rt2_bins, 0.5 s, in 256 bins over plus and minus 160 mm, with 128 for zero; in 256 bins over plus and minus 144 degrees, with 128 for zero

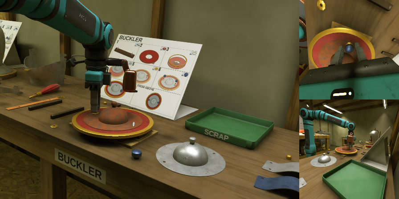R 462 363 58, 0 0 -100, 61 79 0, 35. Camera 58 -403 342, 61 74 -28, 79 -61 7

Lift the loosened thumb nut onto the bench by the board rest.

0 128 128 128 128 128 77 173
